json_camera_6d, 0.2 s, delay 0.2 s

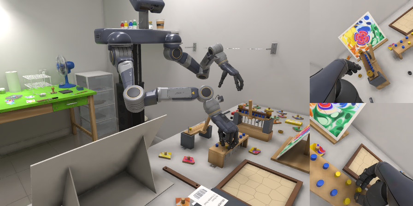R 307 178 862, 0 96 29, 72 20 -66, 13, tips 15 33 124, 24 62 125, 6 61 125, -10 40 66, -22 39 59. L 432 -92 1170, 0 96 29, -71 -20 67, 96, tips 15 12 123, 21 -106 124, 4 -106 125, -13 -107 122, -28 -104 102. Base. Camera 509, -1 -96 -29
{"right": {"position": [0.307, 0.178, 0.862], "rotation": [0.692, -0.215, 0.689, 0.721, 0.200, -0.663], "gripper": 0.013, "thumb": [0.015, 0.033, 0.124], "index": [0.024, 0.062, 0.125], "middle": [0.006, 0.061, 0.125], "ring": [-0.010, 0.040, 0.066], "little": [-0.022, 0.039, 0.059]}, "left": {"position": [0.432, -0.092, 1.170], "rotation": [-0.701, 0.211, -0.681, -0.713, -0.201, 0.671], "gripper": 0.096, "thumb": [0.015, 0.012, 0.123], "index": [0.021, -0.106, 0.124], "middle": [0.004, -0.106, 0.125], "ring": [-0.013, -0.107, 0.122], "little": [-0.028, -0.104, 0.102]}, "base": [0.000, 0.000, 0.000]}

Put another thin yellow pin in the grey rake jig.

{"right": {"position": [0.308, 0.178, 0.862], "rotation": [0.692, -0.215, 0.689, 0.721, 0.197, -0.664], "gripper": 0.005, "thumb": [0.015, 0.036, 0.124], "index": [0.024, 0.058, 0.125], "middle": [0.006, 0.057, 0.125], "ring": [-0.010, 0.040, 0.065], "little": [-0.021, 0.039, 0.060]}, "left": {"position": [0.432, -0.092, 1.170], "rotation": [-0.701, 0.211, -0.681, -0.713, -0.201, 0.671], "gripper": 0.096, "thumb": [0.015, 0.012, 0.123], "index": [0.021, -0.106, 0.124], "middle": [0.004, -0.106, 0.125], "ring": [-0.013, -0.107, 0.122], "little": [-0.028, -0.104, 0.102]}, "base": [0.000, 0.000, 0.000]}
